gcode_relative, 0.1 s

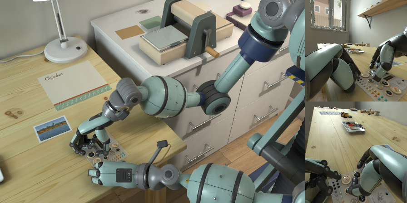R 603 -349 -1, 28 33 -90, 78 -63 1, 15, tips 17 26 106, 17 68 107, 6 43 75, -10 40 66. L 606 -300 8, 18 -76 -62, -87 17 -46, 0, tips 21 -44 80, 17 -48 125, 6 -44 75, -10 -40 67. Camera 779 217 747, -41 -60 -69, -82 57 0

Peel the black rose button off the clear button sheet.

T1 G91 G1 X0.0 Y0.0 Z0.0 A0.0 B0.0 C0.0 S10.3
T1 M100 (index) -0.4 -1.5 0.1
T2 M100 (index) 0.0 2.3 -0.9
